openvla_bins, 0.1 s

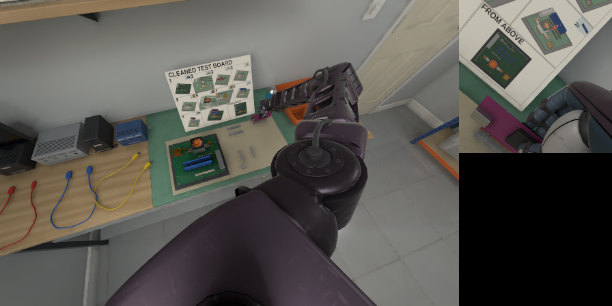R 177 -211 827, 0 47 88, -30 -84 45, 8, tips 12 28 104, 20 49 105, 4 49 105, -8 34 51, -18 33 46. Base. Head -42 62. Camera 703, 0 -47 -88

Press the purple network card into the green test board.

125 130 123 127 132 136 0 128 128 128 128 128 128 128 128 128 128 128 127 128 128 128 128 128 128 128 128
